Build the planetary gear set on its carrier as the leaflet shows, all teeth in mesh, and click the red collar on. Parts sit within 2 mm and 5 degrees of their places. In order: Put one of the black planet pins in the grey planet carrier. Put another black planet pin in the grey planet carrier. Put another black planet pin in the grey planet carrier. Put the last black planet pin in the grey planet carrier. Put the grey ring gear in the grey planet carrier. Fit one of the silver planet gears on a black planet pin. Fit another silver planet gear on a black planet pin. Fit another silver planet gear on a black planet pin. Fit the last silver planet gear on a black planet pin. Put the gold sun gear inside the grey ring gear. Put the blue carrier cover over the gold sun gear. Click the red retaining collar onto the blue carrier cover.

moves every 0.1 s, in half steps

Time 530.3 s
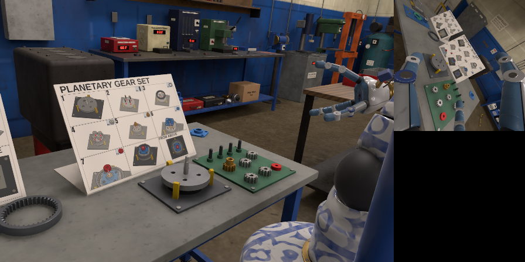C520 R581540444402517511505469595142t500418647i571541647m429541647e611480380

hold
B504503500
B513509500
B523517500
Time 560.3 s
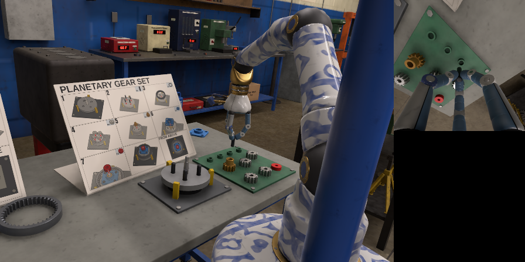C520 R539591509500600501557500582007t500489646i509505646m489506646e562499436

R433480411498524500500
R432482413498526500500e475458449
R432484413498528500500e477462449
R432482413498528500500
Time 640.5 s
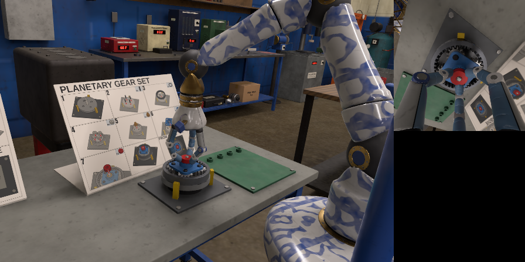C520 R501589453500600500429500570026t500479645i518510645m482510645e570487438

R500492500e506502505
Re506500505
hold
R500494500
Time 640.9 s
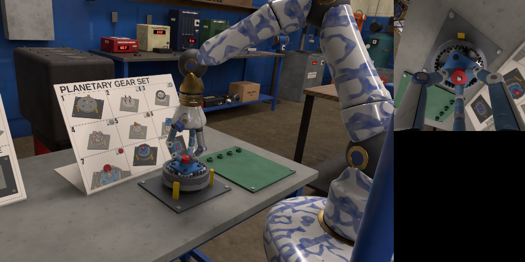C520 R501589453501600500429501570026t500479645i518510645m482510645e570487439

hold
hold
R500492500t500515494i481489490m519489490
Rt500501500i499500500m501500500
R500490500t500499500i501500500m499500500
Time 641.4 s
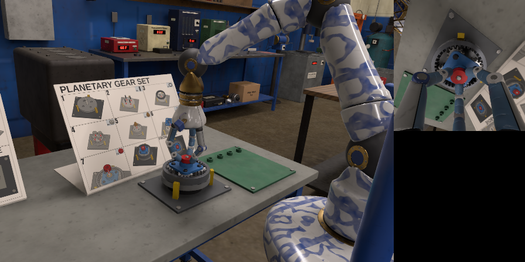C520 R501588453501600500429501570029t500477646i519511647m480511646e570487439

R502488500t500499499i501501499m499501499
R502480500t500499499i501501499m499501499
R500470500500500502500t500498500i502501500m498501500
R500454500503500506500t500491501i509505501m492505501
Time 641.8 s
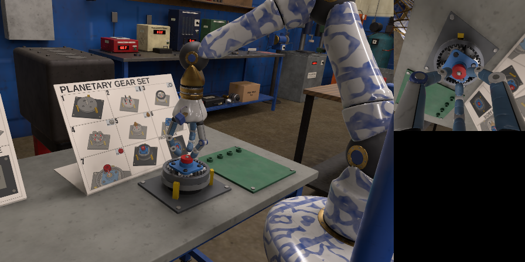C520 R501583453499600500429499570034t500475646i521512646m479512646e572485437

R502442498509500513500t500485501i513508501m487507501
R504446496514500523500t500482501i516509501m485509501
R504456498517500530500t500488500m489507500
R504462498519500534500
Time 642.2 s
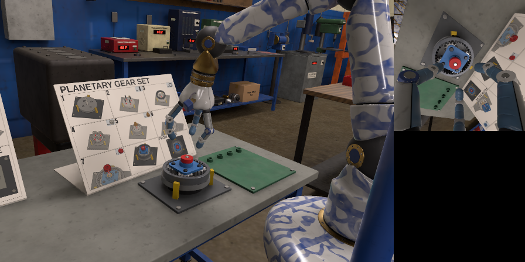C520 R501572453482598511431480569070t500456647i537521647m464521647e580478425

R504466496520500536500m497502500
R504470496520500536500
R502472498521500534500
R502472500521500534500
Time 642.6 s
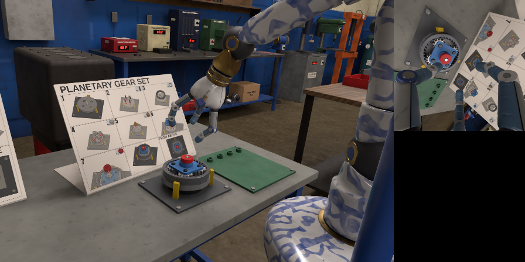C520 R501566452459588524439453564072t500456646i538522647m462522647e586472401

R502468500521500534500
R504464500520500536500
R502464500520500536500
R502468500517500530500
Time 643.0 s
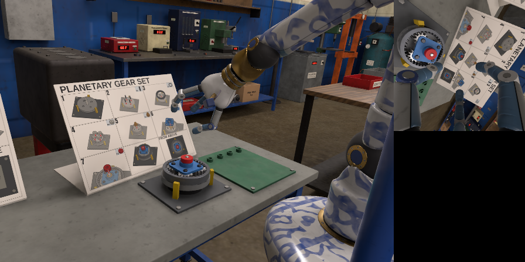C520 R500558453438570536454431555073t500456646i538522647m462522647e592473386

R504474500512500519500
R502486500505500511500
hold
hold
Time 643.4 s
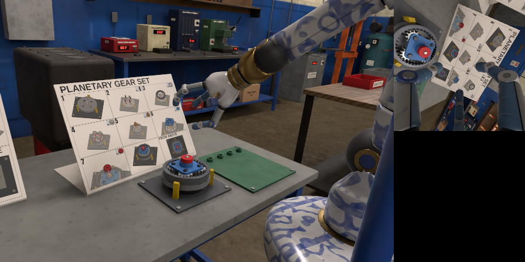C520 R501556453434564539459426553073t500456646i538522647m462522647e599472389

hold
hold
hold
hold
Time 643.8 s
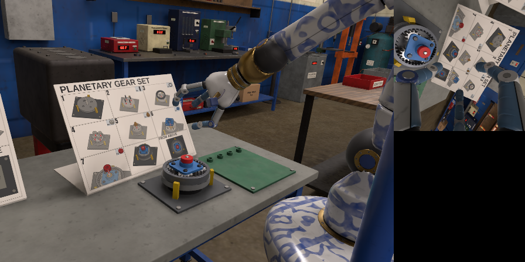C520 R501555453434564539459426553073t500456646i538522647m462522647e599472389

hold
hold
hold
hold
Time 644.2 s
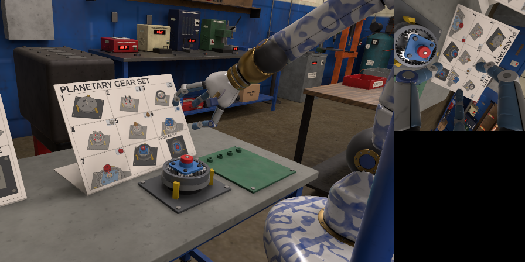C520 R501555453434564539459426553073t500456646i538522647m462522647e599472389

done
